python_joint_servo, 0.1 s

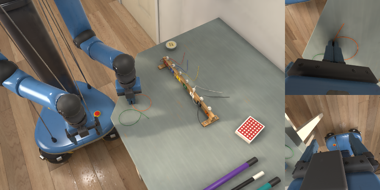R joints -36 31 68 0 -99 36, 514 99 806, 0 0 -100, 0 -100 0, 94. L joints 16 5 108 0 -112 -33, 444 316 812, 1 0 -100, 30 95 0, 5. Torso joints 644. Camera 1013 194 1676, -55 17 -82, 40 91 -8
right.servo_j([-0.627, 0.538, 1.194, 0.000, -1.732, 0.627])
right.gripper.move(0.094)
left.servo_j([0.274, 0.082, 1.878, 0.008, -1.948, -0.577])
left.gripper.move(0.005)
torso.move(0.644)

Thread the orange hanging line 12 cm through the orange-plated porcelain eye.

right.servo_j([-0.627, 0.539, 1.192, 0.000, -1.731, 0.627])
left.servo_j([0.275, 0.081, 1.875, 0.009, -1.944, -0.578])
left.gripper.move(0.000)
